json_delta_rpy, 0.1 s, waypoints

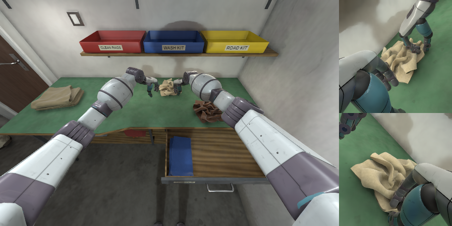R 994 -71 821, 4 2 -100, 88 48 4, 11, tips 22 42 153, 30 72 154, 5 75 155. L 912 127 888, 5 -3 -100, -87 49 -6, 54, tips 21 -21 153, 30 -95 155, 6 -95 155. Base. Head 0 49. Camera 181 0 1464, 66 0 -75, 0 -100 0

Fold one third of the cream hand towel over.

{"right": {"position": {"x": -0.9, "y": -1.2, "z": -3.9}, "rotation": {"roll": 0.5, "pitch": -0.4, "yaw": 0.0}, "grip": 0.11, "thumb": {"thumb_x": 0.0, "thumb_y": -1.0, "thumb_z": 0.3}, "index": {"index_x": 0.1, "index_y": 2.4, "index_z": 0.7}, "middle": {"middle_x": 0.0, "middle_y": -0.9, "middle_z": 0.1}}, "left": {"position": {"x": -0.4, "y": -0.5, "z": -0.1}, "rotation": {"roll": 0.0, "pitch": 0.1, "yaw": 0.4}, "thumb": {"thumb_x": 0.1, "thumb_y": 0.3, "thumb_z": 0.0}, "index": {"index_x": 0.0, "index_y": -0.1, "index_z": 0.0}, "middle": {"middle_x": 0.0, "middle_y": -0.1, "middle_z": 0.0}}, "base": {"forward": -0.5, "left": 0.0, "turn_left": 0.0}, "head": {"pan": 0.5, "tilt": -0.2}}
